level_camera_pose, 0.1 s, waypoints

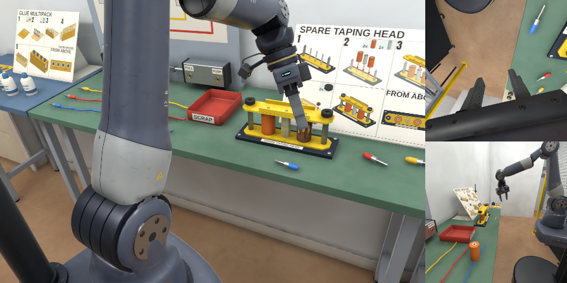R 153 380 622, 27 89 -36, 15 33 93, 46. Camera 565, -5 56 83, 100 9 0
R538595406527589464515533593046

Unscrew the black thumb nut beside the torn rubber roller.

R543595414520594471554514583046
